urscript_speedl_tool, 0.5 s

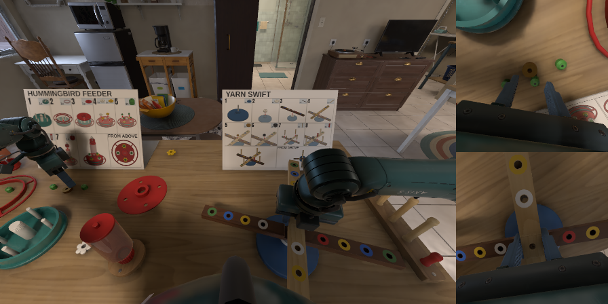R 161 388 214, 7 98 21, 97 -2 -23, 33. L -559 457 396, 1 100 0, -81 1 58, 48. Base. Camera 1350, 0 64 77, 100 0 0

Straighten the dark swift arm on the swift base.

speedl(in_tool([0.062, -0.007, -0.017, -0.02, 0.00, 0.12]), a=5) # right
rq_move(255) # right
speedl(in_tool([0.008, -0.003, -0.009, 0.00, 0.00, -0.24]), a=5) # left
rq_move(144) # left
set_base([0.000, 0.000, 0.000])
